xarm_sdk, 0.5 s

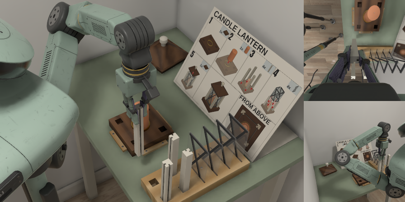R 419 -168 1044, 0 -2 -100, 92 -40 1, 19. Base. Camera -184 -612 1855, 58 39 -72, 56 -83 0
arm.set_servo_cartesian([418.7, -167.9, 1043.7, 179.5, 0.7, 66.3])
arm.set_gripper_position(138)
base.move(0.0, 0.0, 0.0)

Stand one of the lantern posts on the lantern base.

arm.set_servo_cartesian([473.7, -67.5, 1043.1, 179.8, 0.0, 66.3])
arm.set_gripper_position(0)
